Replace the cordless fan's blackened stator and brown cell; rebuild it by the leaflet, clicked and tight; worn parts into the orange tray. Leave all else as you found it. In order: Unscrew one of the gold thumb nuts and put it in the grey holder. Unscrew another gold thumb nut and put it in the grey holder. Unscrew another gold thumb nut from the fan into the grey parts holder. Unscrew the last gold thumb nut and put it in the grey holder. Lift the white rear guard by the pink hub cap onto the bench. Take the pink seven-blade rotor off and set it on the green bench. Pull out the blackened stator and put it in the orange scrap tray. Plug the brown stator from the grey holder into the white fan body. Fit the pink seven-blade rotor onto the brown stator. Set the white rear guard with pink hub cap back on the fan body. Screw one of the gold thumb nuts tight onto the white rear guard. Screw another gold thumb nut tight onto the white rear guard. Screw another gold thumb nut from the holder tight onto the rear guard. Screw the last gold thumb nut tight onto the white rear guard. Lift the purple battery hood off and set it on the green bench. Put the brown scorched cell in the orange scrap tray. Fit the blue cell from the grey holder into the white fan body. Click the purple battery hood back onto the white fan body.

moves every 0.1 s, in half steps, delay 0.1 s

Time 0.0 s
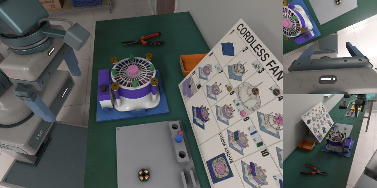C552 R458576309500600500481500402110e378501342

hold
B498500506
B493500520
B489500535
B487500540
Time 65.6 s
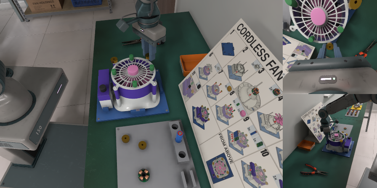C552 R502610377500600500436500577023e422516364

R501498498500384500500
R501500498500378500500
R501500498499378502500
R503500499497378501500
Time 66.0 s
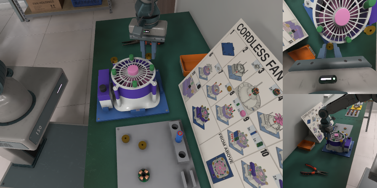C552 R502610377500600500401500511023e423516360

R503500499499378502500e509500469
R503500499500378500500
R503500499500378500500
R503500499500378500500
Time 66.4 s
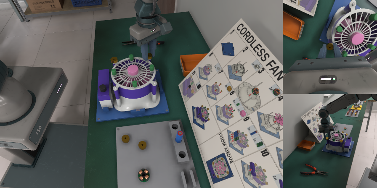C552 R502610377500600500430500429022e424516354

R503500499499378502500
R503502499499378502500
R503502499499378502500
R503502499500378500500
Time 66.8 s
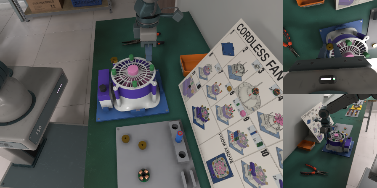C552 R502609377500600500511500401022e426516349

R503502499500378500500
R503504499499378502500
R503504499499378502500
R503504499499378502500e514512465
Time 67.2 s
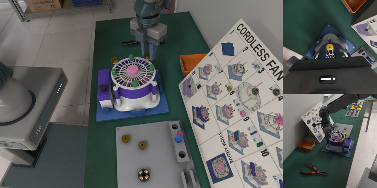C552 R502609377500600500585500447022e427517344

R503504499499378502500
R503504499499378502500
R503506499499378502500
R503506499501378503500
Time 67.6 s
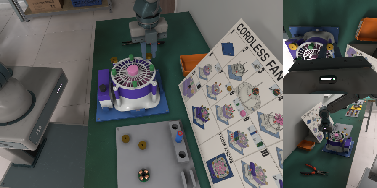C552 R502609377500600500595500533022e430519337

R503506499501378503500
R503506499499382502500
R503508499499392502500
R503508499499408502500
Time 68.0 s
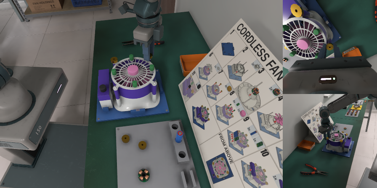C552 R502609377500600500535500594022e432522330

R503508499499446502500e514518479
R503508499499480502500
hold
hold
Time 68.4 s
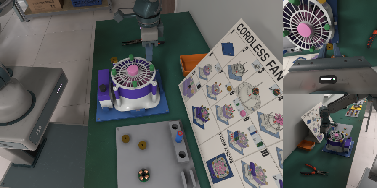C552 R502608377500600500492500600022e434525326

R503508499500552500510
R503506499499602497509
R500504500499622497500
R497500501501622498500
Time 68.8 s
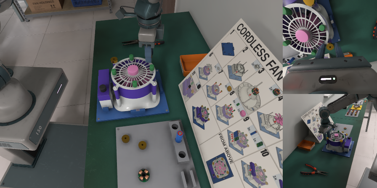C552 R503609376500600500526500596032e433524329

R500500500501622498500
R499500502501622498500
R499500502500622500500
R499498502500622500500
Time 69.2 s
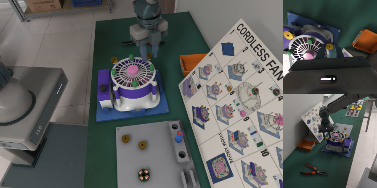C552 R502609376500600500592500540031e430520336

R500498500501622498500
R500498500499622497500
R500498500498622499500
R500498500501622498500
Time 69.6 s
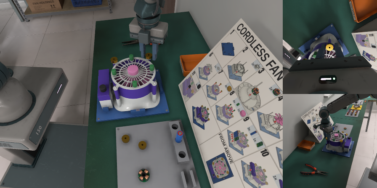C552 R502610377500600500588500453031e428518343

R498498499501622498500
R500500500501620498500
R502500501501620498500
R500498500501622498500
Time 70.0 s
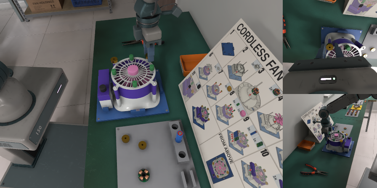C552 R502610377500600500519500402031e426516349

R498498499500622500500
R500500500500622500500
R500500500501622498500
R500500500501622498500
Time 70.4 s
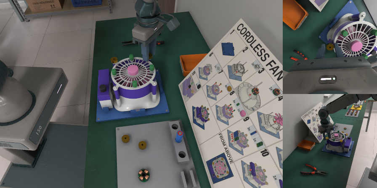C552 R502609377500600500435499424031e424516354

R500498500501620498500
R500500500501620498500
R500500500501622498500
R500500500500614500500
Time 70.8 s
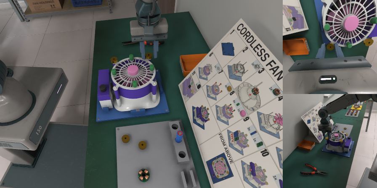C552 R502609377500600500400500502031e423516359

R500500500500572500500e500500506
R500498500500518500469
R499498497500454500500
R500500500500406500500
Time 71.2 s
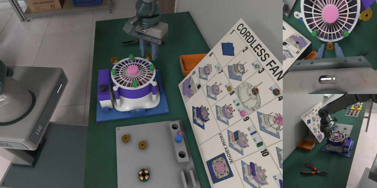C552 R502609377500600500415500552031e422516361

R501502498500382500500
R503502499500378500500
R503502499500378500500
R503502499499378502500
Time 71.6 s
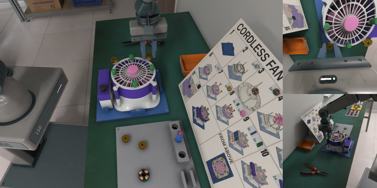C552 R502609377500600500402500478023e423516357

R503502499499378502500
R503502499499376502500
R503502499499376502500
R504504499500378500500
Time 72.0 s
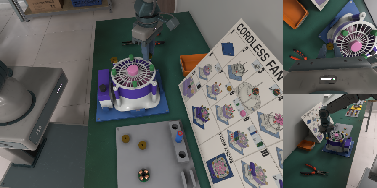C552 R502609377500600500456500410023e424516352

R504504499500378500500
R504504499500378500500
R504504499500378500500
R504504499500378500500e511508468
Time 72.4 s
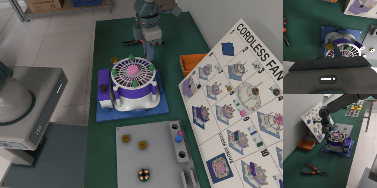C552 R502609377500600500542500409023e426516347

R504506499499376502500
R504506499499376502500
R502506501499378502500
R502506501500378500500
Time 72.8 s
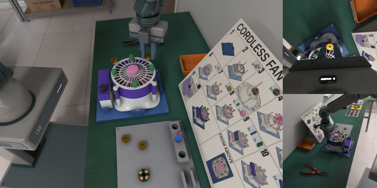C552 R502609377500600500597500476023e428518341

R502508501501378503500
R502508501501378503500
R502508501499376502500e520520462
R502508501499376502500
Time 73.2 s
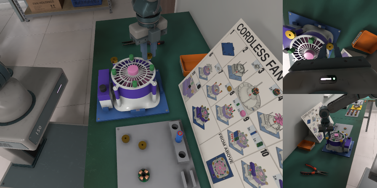C552 R502608377500600500580500560023e430520335

R500510500499378502500
R500510500499386502500
R500510500499426502500
hold
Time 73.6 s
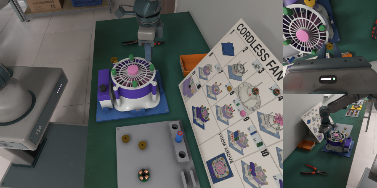C552 R502608377501600500505500600023e433524328

R501510498499496502500
hold
R500510500499508502510
R500510500500550500508
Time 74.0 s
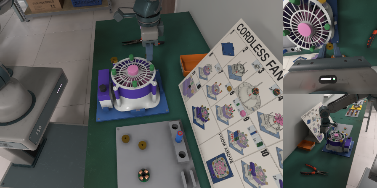C552 R502608377500600500492500600023e434525327

R500508500500594500500
R500508500500618500500
R500508500498624499500
R500508500499624497500
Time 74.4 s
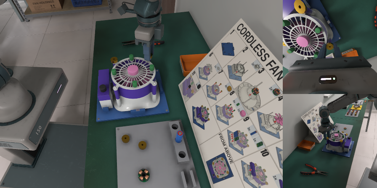C552 R502608377500600501546500589023e432522331

R500500500499624497500
R500498500501622498500
R502498501501622498500
R500498500501622498500
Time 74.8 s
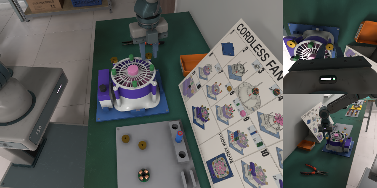C552 R502609377500600500598500518031e429519339

R498498499501622498500
R500500500500622500500
R500498500500622500500
R500498500501620498500
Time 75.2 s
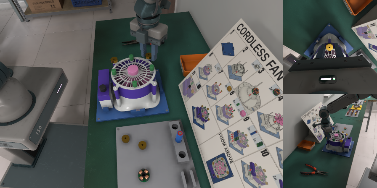C552 R502609377500600500576500435031e427517345

R500500500501620498500
R500500500500622500500
R500498500500622500500
R500498500501622498500
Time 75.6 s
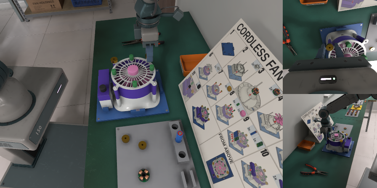C552 R502609377500600500497500400031e425516350

R500498500501622498500
R500500500500622500500
R500500500500620500500
R500500500501620498500e497500516
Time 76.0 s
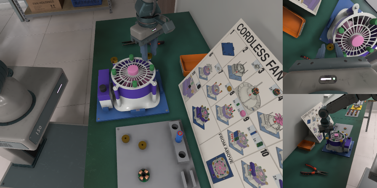C552 R502609377500600500420500440031e424516356

R500500500501622498500
R500500500500622500500
R499500502500614500500
R500498500501572498500
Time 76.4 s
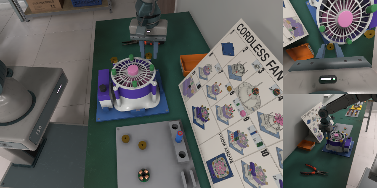C552 R502609377500600500403500525031e423516360

R498498499501518498469
R501500498500454500500
R503502499497406501500
R503502499498382499500
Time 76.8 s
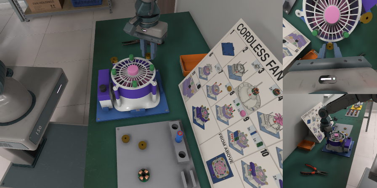C552 R502609377500600500409500541023e422516361

R503502499500376500500
R503502499499376502500
R503502499499376502500
R503502499499376502500
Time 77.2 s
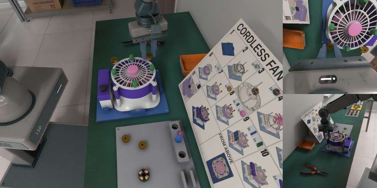C552 R502609377500600500410500457023e423516356

R503502499499376502500
R503504499500378500500
R503504499500378500500
R503504499500376500500
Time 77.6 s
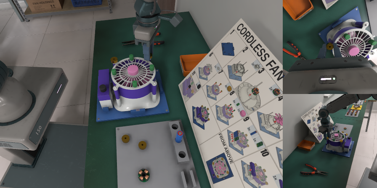C552 R502609377500600500476500403023e424516351

R503504499499376502500e513506469
R503504499499376502500
R503506499499376502500
R503506499500376500500
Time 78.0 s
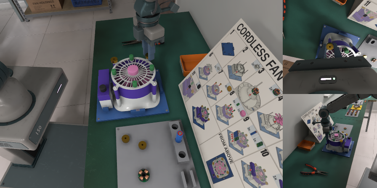C552 R502609377500600500561500421023e426517346

R503506499500376500500
R503506499499376502500
R503508499499376502500
R502508501499376502500
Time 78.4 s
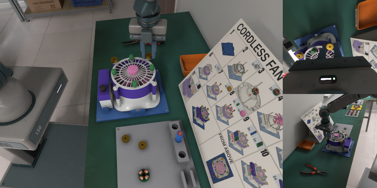C552 R502608377500600500600500498023e428518340

R502508501499376502500e518518462
R502508501501376503500
R502508501501376503500
R500510500499376502500
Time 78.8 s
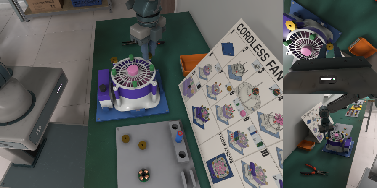C552 R502608377500600500564500577023e431521333

R500510500499386502500
R500510500501426503500
hold
R501510498500494500500
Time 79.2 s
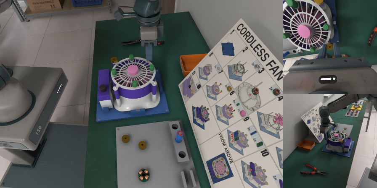C552 R502608377500600500495500600022e434524327

hold
R501510498500506500510
R501508498500548500509
R500506500498594499500
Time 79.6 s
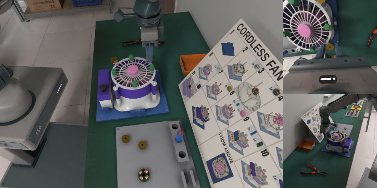C552 R502609376500600501498499600032e434525327

R499498502499618497500
R502498501501622498500
R500498500501622498500
R500498500501622498500
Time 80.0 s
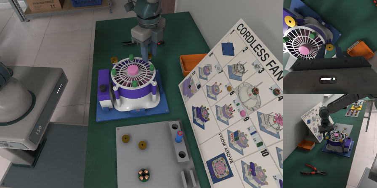C552 R502609376500600500574500568031e431521333

R500498500499622497500
R500498500500622500500
R500498500501620498500
R500498500501620498500
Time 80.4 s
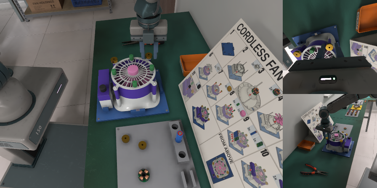C552 R502609377500600500599500485031e429518340

R498498499500622500500
R500498500500622500500
R500500500501622498500
R500500500501622498500
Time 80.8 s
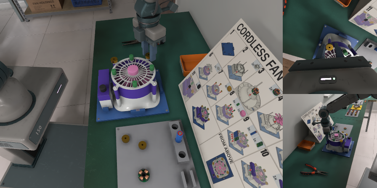C552 R502609377500600500550500413031e426517346

R500500500500622500500
R500498500500620500500
R500498500501620498500
R500498500501622498500
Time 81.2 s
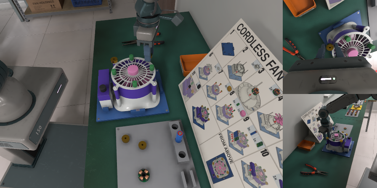C552 R502609377500600500464500407031e425516352

R500500500500622500500
R500500500500622500500
R500500500501622498500
R500500500501622498500e495500515
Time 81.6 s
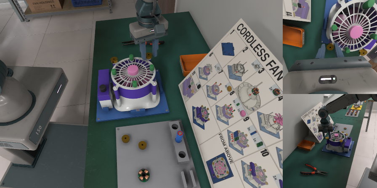C552 R502609377500600500405500470031e423516357

R500500500500620500500
R500500500500612500500
R499498502501572498500
R500500500501520498469
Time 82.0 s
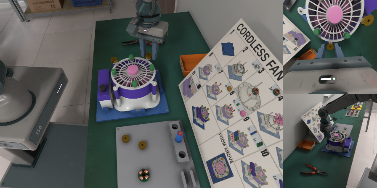C552 R502609377500600500413500550031e423516361

R499500497500456500500
R501500498497404501500
R501500498499382502500
R501502498499378502500
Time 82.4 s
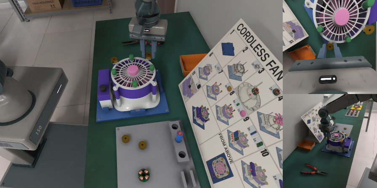C552 R502609377500600500401500511023e422516360

R503502499500378500500
R503502499500378500500
R503502497499376502500
R503502497499376502500
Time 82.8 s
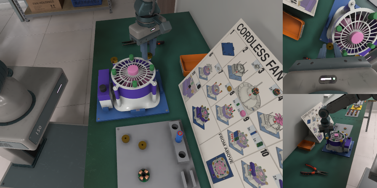C552 R502609377500600500429500430023e423516355

R503502499500378500500
R504504499500378500500
R504504499500378500500
R504504499500378500500
